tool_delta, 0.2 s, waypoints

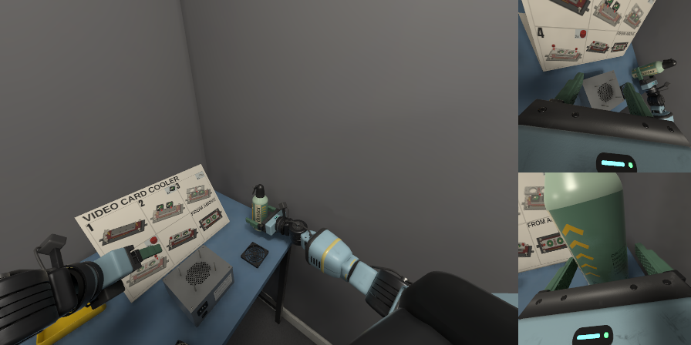R -9 537 596, -75 13 64, 65 -2 76, 104. L -276 370 256, 6 63 77, 85 -44 29, 73. Base. Camera 602, 0 48 88, 100 0 0

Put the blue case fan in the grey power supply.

R503500484500500500500 L500500500
